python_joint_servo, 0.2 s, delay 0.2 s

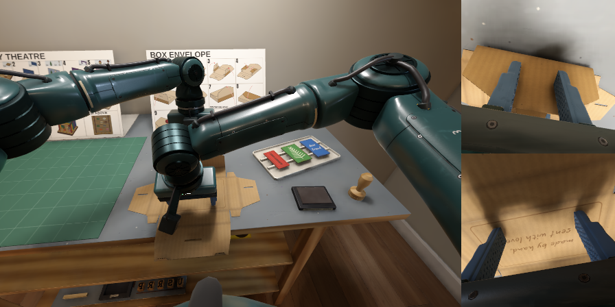R joints 104 6 -102 107 84 -79 101, 394 49 16, 29 0 -96, -1 100 0, 80. L joints 102 10 -99 62 111 -95 -130, 522 43 60, -16 1 -99, -3 -100 0, 40. Torso joints 253. Base. Head -6 38. Camera 114 -9 374, 78 -8 -62, -10 -99 0
right.servo_j([1.820, 0.112, -1.777, 1.859, 1.462, -1.379, 1.755])
right.gripper.move(0.080)
left.servo_j([1.772, 0.177, -1.735, 1.090, 1.929, -1.657, -2.275])
left.gripper.move(0.040)
torso.move(0.253)
base.move(0.000, 0.000, 0.000)
head.move(-0.105, 0.664)

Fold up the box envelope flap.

right.servo_j([1.813, 0.114, -1.786, 1.858, 1.450, -1.371, 1.756])
left.servo_j([1.734, 0.252, -1.756, 1.290, 1.885, -1.558, -2.167])
torso.move(0.252)
